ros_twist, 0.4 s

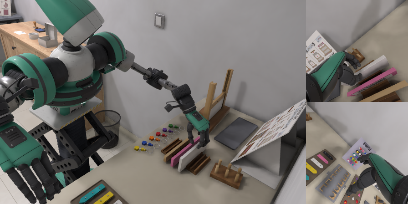R 415 -435 316, 0 0 -100, 100 0 0, 96, tips 15 -12 123, 21 106 124, 4 106 125, -13 107 122, -28 104 102. L 592 132 101, 8 -2 -100, -98 20 -8, 21, tips 14 -29 124, 24 -64 125, 6 -64 125, -10 -40 66, -21 -39 59. Base. Camera 793 -609 738, -42 74 -52, 85 53 6

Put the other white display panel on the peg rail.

right_twist: {linear: {x: 0.000, y: 0.000, z: 0.000}, angular: {x: 0.00, y: 0.00, z: 0.00}}
right_gripper: {position: 0.096}
right_thumb: {thumb_x: 0.000, thumb_y: 0.000, thumb_z: 0.000}
right_index: {index_x: 0.000, index_y: 0.000, index_z: 0.000}
right_middle: {middle_x: 0.000, middle_y: 0.000, middle_z: 0.000}
right_ring: {ring_x: 0.000, ring_y: 0.000, ring_z: 0.000}
right_little: {little_x: 0.000, little_y: 0.000, little_z: 0.000}
left_twist: {linear: {x: 0.000, y: -0.001, z: -0.053}, angular: {x: 0.00, y: 0.00, z: 0.02}}
left_gripper: {position: 0.021}
left_thumb: {thumb_x: 0.000, thumb_y: 0.000, thumb_z: 0.000}
left_index: {index_x: 0.000, index_y: 0.000, index_z: 0.000}
left_middle: {middle_x: 0.000, middle_y: 0.000, middle_z: 0.000}
left_ring: {ring_x: 0.000, ring_y: 0.000, ring_z: 0.000}
left_little: {little_x: 0.000, little_y: 0.000, little_z: 0.000}
cmd_vel: {linear: {x: 0.000, y: 0.000}, angular: {z: 0.000}}
